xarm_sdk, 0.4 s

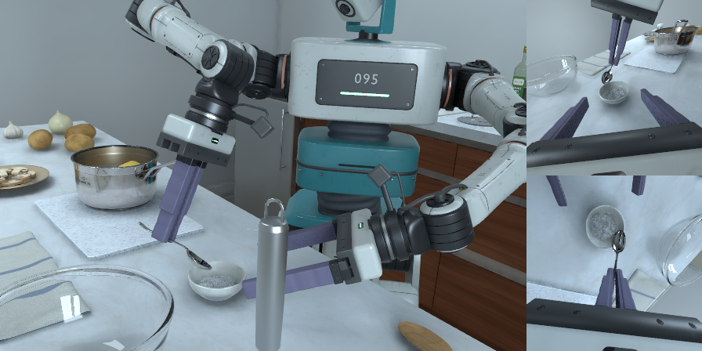R 577 -291 982, 28 -29 -92, 89 -28 36, 7. L 591 -146 950, -1 -94 -35, -100 1 0, 114. Camera 1238 -60 1294, -94 -13 -30, -15 99 4
right.set_servo_cartesian([577.1, -290.9, 982.0, 158.5, 10.1, 68.8])
right.set_gripper_position(43)
left.set_servo_cartesian([590.6, -145.7, 950.4, -179.8, -69.3, -90.7])
left.set_gripper_position(757)

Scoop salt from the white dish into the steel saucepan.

right.set_servo_cartesian([577.0, -291.0, 982.3, 158.7, 9.7, 68.8])
right.set_gripper_position(0)
left.set_servo_cartesian([590.7, -152.6, 946.2, -179.8, -69.8, -90.5])
